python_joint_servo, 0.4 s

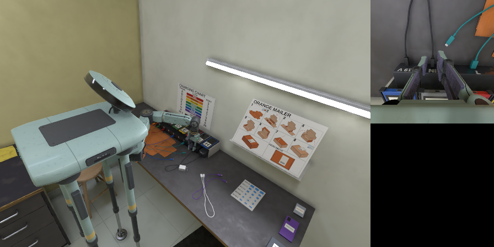R joints -47 95 86 106 -95 -92 -62, 710 -56 828, 0 0 -100, -4 100 0, 22. Torso joints 607. Base. Camera -204 -777 1808, 63 56 -55, 70 -71 8
arm.servo_j([-0.815, 1.651, 1.507, 1.853, -1.665, -1.609, -1.082])
arm.gripper.move(0.022)
torso.move(0.607)
base.move(0.000, 0.000, 0.000)

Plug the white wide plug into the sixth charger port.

arm.servo_j([-0.735, 1.673, 1.499, 1.914, -1.690, -1.604, -1.390])
arm.gripper.move(0.028)
